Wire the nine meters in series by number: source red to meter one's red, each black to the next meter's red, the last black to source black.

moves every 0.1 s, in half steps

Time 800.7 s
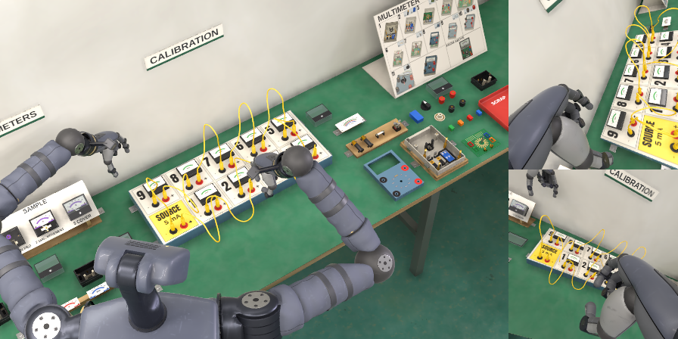C551 R476882543481598492460500592014t517527606i518567607m506543574r490541566l478539559e542887485 L374903587522597494472501404050t515498624i515408625m506456574r490460566l478461559e309857502

L461454412e438480435
L459460410498504500500e439486429
L458462408498504500500
L458464406498504502500
L458464408500504502500
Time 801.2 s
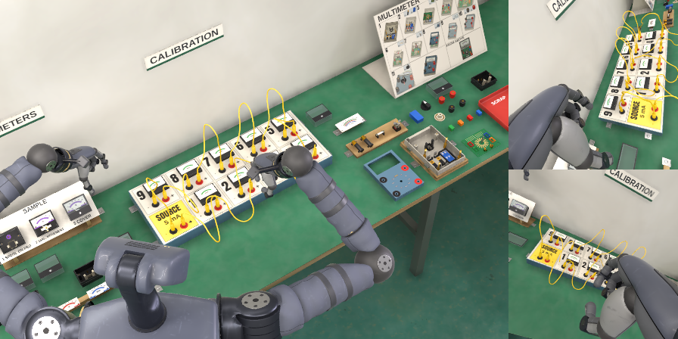C551 R476882543481598492460500592014t517527606i518567607m506543574r490541566l478539559e542887485 L364892563521598494469501405050t515498624i515408625m506456574r490460566l478461559e293854483

L460464408
L461466410498504500500
L462468418498504500500
L470476438
L481484459498502502500
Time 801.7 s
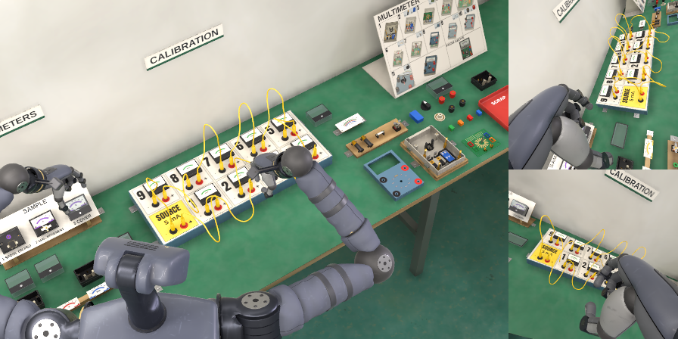C551 R476882543481598492460500592014t517527606i518567607m506543574r490541566l478539559e542887485 L354884541520598494466501406050t515498624i515408625m506456574r490460566l478461559e283858464

L492492481
hold
hold
hold
hold
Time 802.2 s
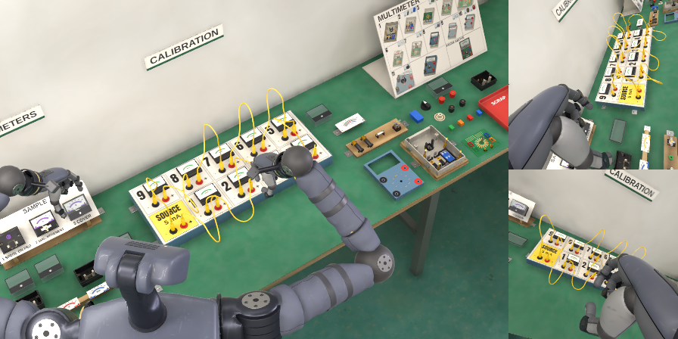C551 R476882543481598492460500592014t517527606i518567607m506543574r490541566l478539559e542887485 L353883539519598493466500406050t515498624i515408625m506456574r490460566l478461559e283858462

hold
hold
hold
hold
hold
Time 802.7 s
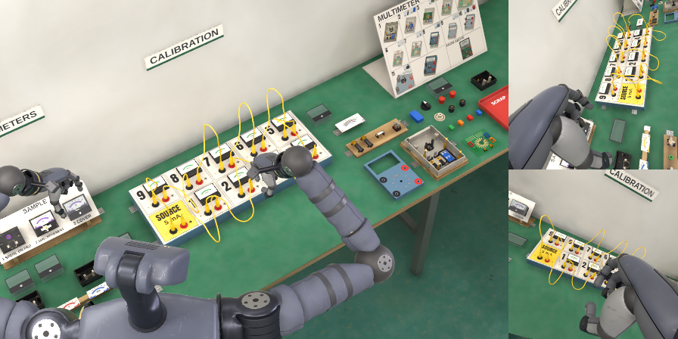C551 R476882543481598492460500592014t517527606i518567607m506543574r490541566l478539559e542887485 L353883539519598493466500406050t515498624i515408625m506456574r490460566l478461559e283858462

hold
hold
hold
hold
hold
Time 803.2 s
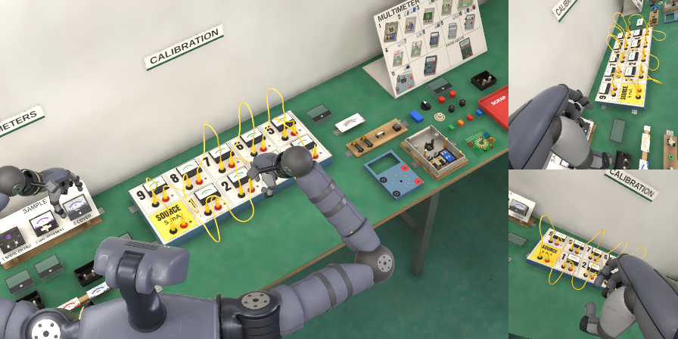C551 R476882543481598492460500592014t517527606i518567607m506543574r490541566l478539559e542887485 L353883539519598493466500406050t515498624i515408625m506456574r490460566l478461559e283858462

done
